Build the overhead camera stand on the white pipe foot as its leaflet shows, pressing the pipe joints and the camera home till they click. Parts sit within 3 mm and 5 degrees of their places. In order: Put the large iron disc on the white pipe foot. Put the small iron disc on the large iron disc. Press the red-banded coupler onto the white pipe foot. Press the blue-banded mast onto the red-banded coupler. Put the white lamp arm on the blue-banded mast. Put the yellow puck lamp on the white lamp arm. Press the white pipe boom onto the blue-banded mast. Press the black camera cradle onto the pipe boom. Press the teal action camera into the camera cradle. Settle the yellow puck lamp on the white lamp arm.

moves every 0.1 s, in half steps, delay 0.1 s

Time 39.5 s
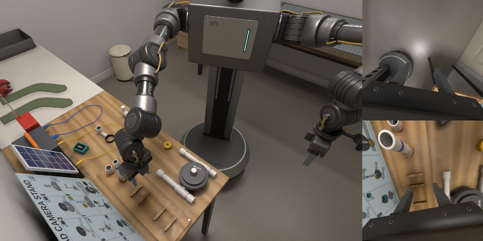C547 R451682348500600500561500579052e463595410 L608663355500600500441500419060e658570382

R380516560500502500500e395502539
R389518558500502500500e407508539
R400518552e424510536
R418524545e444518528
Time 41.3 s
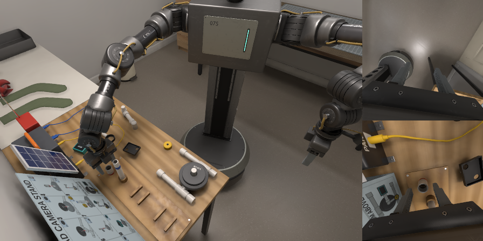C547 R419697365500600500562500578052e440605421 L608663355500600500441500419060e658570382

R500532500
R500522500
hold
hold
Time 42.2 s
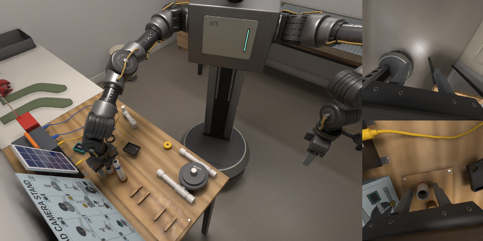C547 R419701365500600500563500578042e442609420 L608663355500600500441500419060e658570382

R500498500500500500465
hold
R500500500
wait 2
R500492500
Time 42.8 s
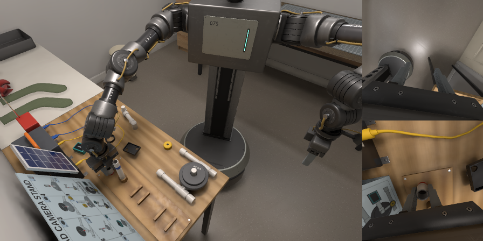C547 R419701365500600500563500578027e442609420 L608663355500600500441500419060e658570382

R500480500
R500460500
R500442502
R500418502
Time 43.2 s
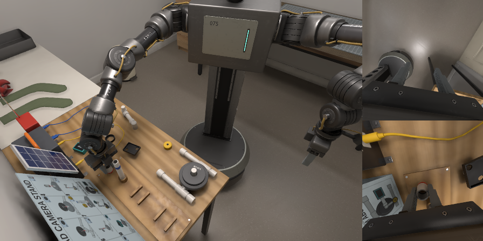C547 R419694365500600500563500578027e439603421 L608663355500600500441500419060e658570382

R502402502
R504392501500502500500
R508392500e497422507
R523402498
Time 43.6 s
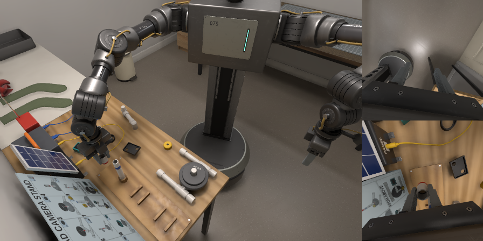C547 R420670365500600499564501577027e436588424 L608663355500600500441500419060e658570382

R540420495
R560446495502502500500
R579464491
R598488488500502500500e522472492
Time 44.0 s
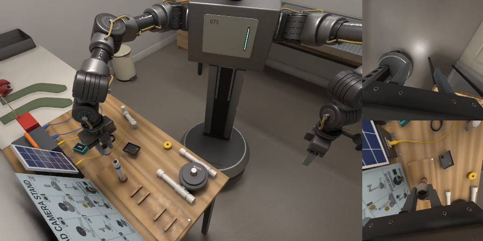C547 R431660364500600500564500577027e438578424 L608663355500600500441500419060e658570382

R611502487
R614512490
R614520488500502498500
R614526488
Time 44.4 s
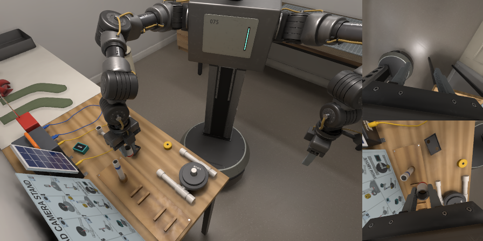C547 R454662361500600500565500576027e444577420 L608663355500600500441500419060e658570382

R615526486
R616526488500502500500e563512469
R614524488e571504471
R614526488e577506472
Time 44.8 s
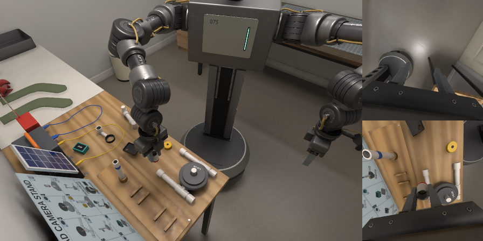C547 R480668358500600500566500575027e457580413 L608663355500600500441500419060e658570382

R612526487
R604530488500502500500
R594532490
R573528492
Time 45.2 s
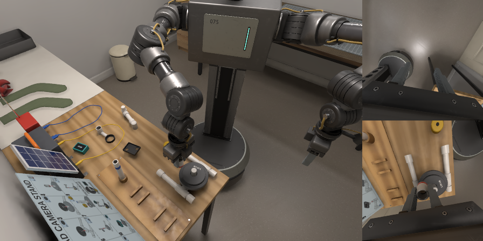C547 R499673356499600500567500574027e474585408 L608663355500600500441500419060e658570382

R556526495
R533520496
R518516499
hold
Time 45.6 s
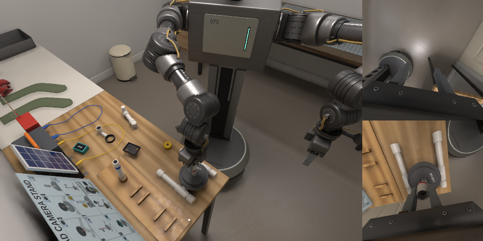C547 R507678355499600500567500574027e481589407 L608663355500600500441500419060e658570382

hold
hold
R500500500
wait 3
R500502502
R502506502500500498500
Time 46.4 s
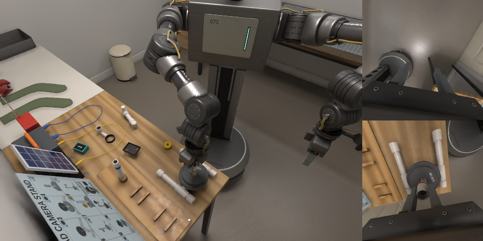C547 R507678355499600500567500574027e481589407 L608663355500600500441500419060e658570382

R501510504
R501512504
R500512502
R500512502
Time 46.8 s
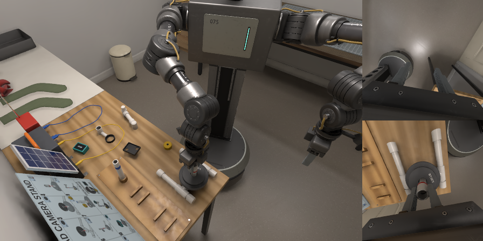C547 R508680356500600500567499574027e481591407 L608663355500600500441500419060e658570382

R500514500
R500514500
R500512500
R500510500498500500500
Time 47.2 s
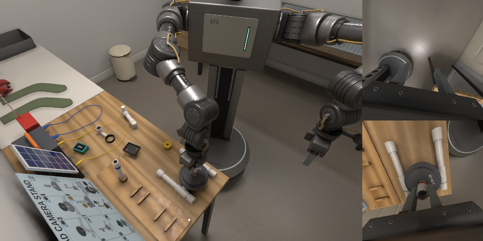C547 R508683356500600500567500574027e481593407 L608663355500600500441500419060e658570382

hold
hold
hold
R500504500
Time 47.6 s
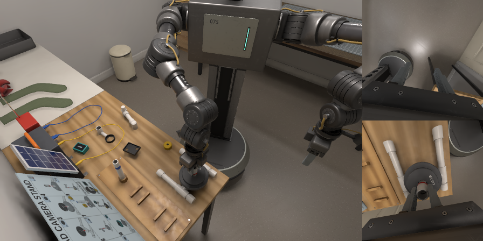C547 R508684356501600500567500574027e481593407 L608663355500600500441500419060e658570382

R500510500
R500518500
R500522500
R500524500
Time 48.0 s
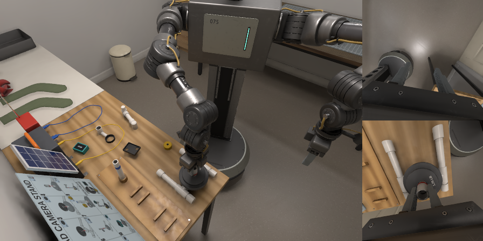C547 R508686356500600500567500574027e481595407 L608663356500600500441500419060e658570382

R500528500
R500528500
hold
hold
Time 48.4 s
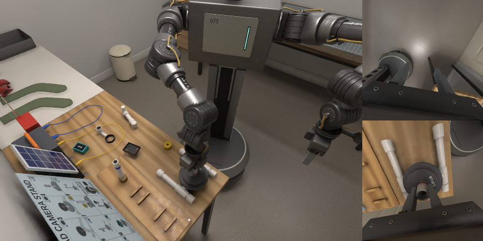C547 R508686356501600499567500574027e481595407 L608663356500600500441500419060e658570382

hold
R500516500
R500508500
R500500500
R500492500
